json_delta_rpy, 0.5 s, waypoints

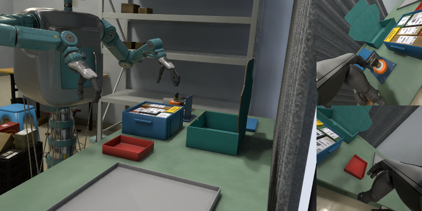R 421 -203 983, 0 0 -100, 100 0 0, 60, tips 15 9 124, 21 84 125, 4 84 125. L 360 414 972, 0 0 -100, -100 0 0, 96, tips 15 12 123, 21 -106 124, 4 -106 125. Base. Camera 1271 -970 1229, -55 80 -23, 81 58 5

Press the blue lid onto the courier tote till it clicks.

{"right": {"position": {"x": 0.5, "y": 0.7, "z": -0.1}, "rotation": {"roll": 0.0, "pitch": 0.0, "yaw": 0.3}, "grip": 0.63, "thumb": {"thumb_x": 0.0, "thumb_y": 0.1, "thumb_z": 0.0}, "middle": {"middle_x": 0.0, "middle_y": 0.2, "middle_z": 0.0}}, "left": {"position": {"x": 0.4, "y": 0.6, "z": -0.5}, "rotation": {"roll": -0.1, "pitch": -0.1, "yaw": 0.0}}, "base": {"forward": -17.4, "left": 146.3, "turn_left": -17.5}}
